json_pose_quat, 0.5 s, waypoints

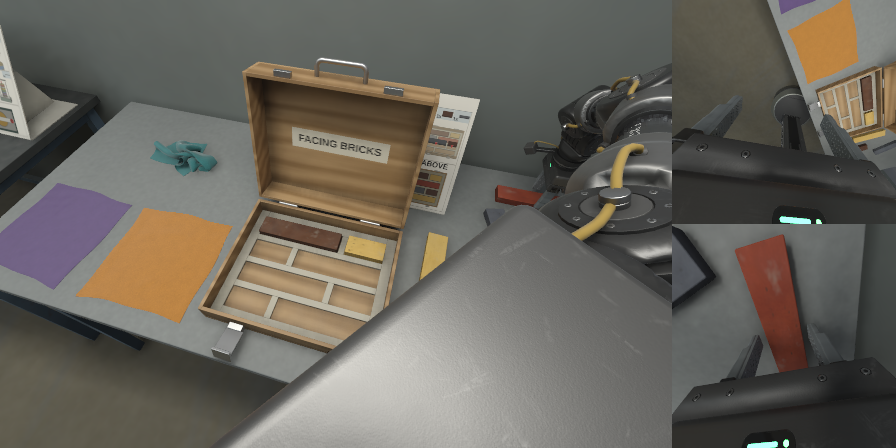R 226 -841 36, 0 0 -100, 59 -80 0, 63. L 566 245 502, 0 0 -100, 0 -100 0, 110. Base. Head -37 54. Camera 108 -45 702, 46 -35 -81, -61 -80 0
{"right": {"position": [0.226, -0.841, 0.036], "rotation": [0.001, 0.950, 0.313, -0.001], "gripper": 0.063}, "left": {"position": [0.566, 0.245, 0.502], "rotation": [0.000, -1.000, 0.000, 0.000], "gripper": 0.110}, "base": [0.000, 0.000, 0.000], "head": [-0.650, 0.950]}

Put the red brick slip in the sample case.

{"right": {"position": [0.225, -0.841, 0.018], "rotation": [0.000, 0.949, 0.314, -0.001]}, "head": [-0.648, 0.949]}
